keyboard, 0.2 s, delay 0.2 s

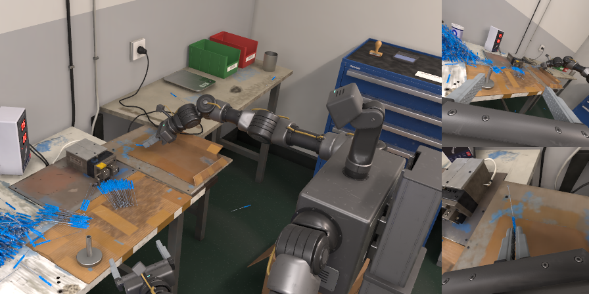R -182 983 1621, -74 67 4, 5 0 100, 4. L -116 866 896, -43 7 90, 88 -19 43, 110. Camera 1019, 5 51 86, 99 -11 0

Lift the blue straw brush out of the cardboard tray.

R> r31 s36 i1 q8 l2 x4 L> a1 w5 k1 e1 x3
